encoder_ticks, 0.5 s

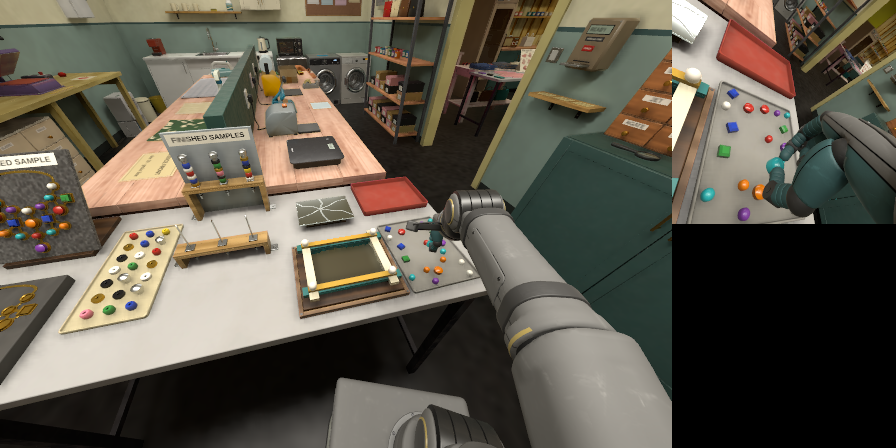R joints 8 -21 7 119 -6 45 14, 433 -7 127, 1 0 -100, 98 -21 1, 5, tips 15 26 91, 15 49 92, 5 38 54. Torso joints 407. Base. Head 8 42. Camera 38 171 528, 73 10 -68, 14 -99 0
2144,1809,2127,3399,1982,2557,2208,5,15,26,91,15,49,92,5,38,54,407,0,0,2048,2139,2525

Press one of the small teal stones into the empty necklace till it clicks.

2144,1791,2127,3393,1983,2585,2210,0,16,35,86,17,40,87,5,37,54,407,0,0,2048,2139,2525
